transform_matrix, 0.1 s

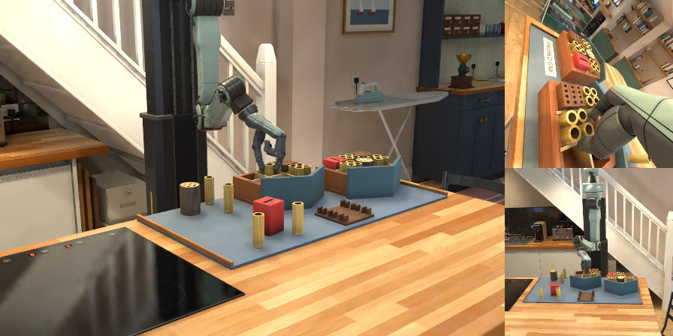R 476 -99 1041, 11 -17 -98, 78 63 -2, 12, tips 19 34 149, 21 77 150, 9 53 80, -13 50 71. Base. Camera 1713 -1405 1494, -69 68 -25, 71 71 0
matrix: -0.621 0.775 0.114 0.476 0.757 0.631 -0.171 -0.099 -0.204 -0.020 -0.979 1.041; gripper: 0.012; thumb: 0.019 0.034 0.149; index: 0.021 0.077 0.150; middle: 0.009 0.053 0.080; ring: -0.013 0.050 0.071
base: 0.000 0.000 0.000

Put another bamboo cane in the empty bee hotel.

matrix: -0.621 0.775 0.116 0.476 0.756 0.631 -0.172 -0.099 -0.206 -0.019 -0.978 1.034; gripper: 0.000; thumb: 0.020 0.040 0.148; index: 0.022 0.071 0.150; middle: 0.008 0.053 0.080
